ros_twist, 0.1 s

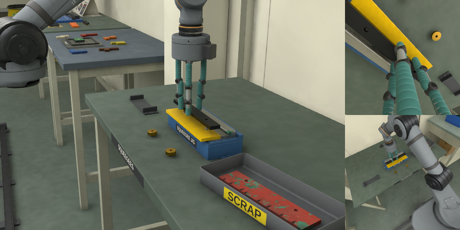R 644 40 93, 0 0 -100, -100 1 0, 43. Base. Camera 181 -938 467, 36 86 -35, 92 -39 0

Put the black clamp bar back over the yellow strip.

twist: {linear: {x: 0.003, y: 0.001, z: -0.026}, angular: {x: 0.00, y: 0.00, z: 0.00}}
gripper: {position: 0.034}
cmd_vel: {linear: {x: 0.000, y: 0.000}, angular: {z: 0.00}}
